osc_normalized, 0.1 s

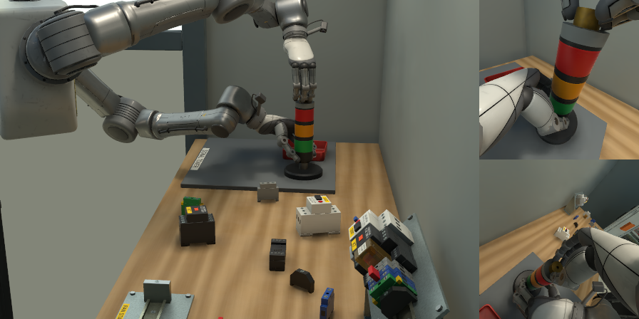R 726 -71 229, 0 1 -100, -33 -94 -1, 20, tips 16 32 134, 26 68 135, 7 69 135, -11 64 131. L 726 -72 65, 22 -66 -72, -94 -33 1, 40, tips 14 -23 133, 25 -79 135, 7 -80 135, -11 -73 132. Base. Camera -206 -1614 656, 41 85 -32, 90 -44 -1

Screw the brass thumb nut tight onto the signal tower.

[0.003, 0.001, -0.003, -0.001, 0.000, 0.013, 0.87, 0.000, -0.035, 0.010, 0.004, 0.025, 0.006, 0.000, 0.010, 0.003, 0.000, 0.000, 0.000, 0.000, 0.000, 0.000, 0.000, 0.000, 0.000, 0.52, 0.000, 0.000, 0.000, 0.000, 0.000, 0.000, 0.000, 0.000, 0.000, 0.000, 0.000, 0.000, 0.000, 0.000, 0.000]
